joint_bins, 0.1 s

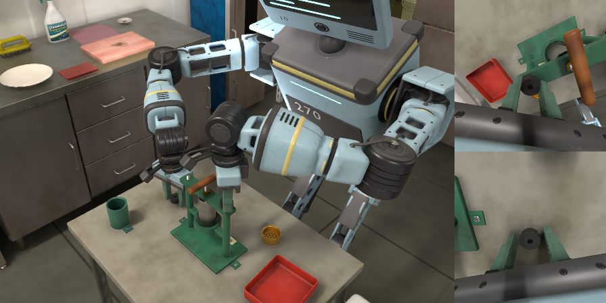R joints 115 37 -100 97 -95 79 -131, 524 -185 12, 0 -1 -100, 21 -98 1, 44. L joints 126 17 -85 80 -84 98 -155, 554 64 194, 0 1 -100, -62 -78 0, 28. Torso joints 382. Base. Camera 1035 571 857, -55 -58 -60, -73 69 0

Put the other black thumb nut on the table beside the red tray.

131 129 130 131 131 132 129 101 128 128 128 128 128 128 144 0 128 128 128 128
